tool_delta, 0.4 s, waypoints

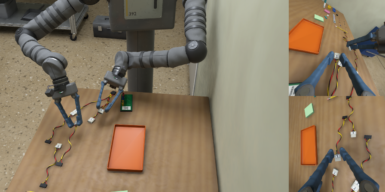R -273 903 939, 29 84 -46, -94 33 0, 21. L -167 896 1034, -34 43 -83, -92 -32 21, 23. Camera 971, 1 63 78, 100 -1 0

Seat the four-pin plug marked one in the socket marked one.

R482464480564498526491 L508521489487519433489
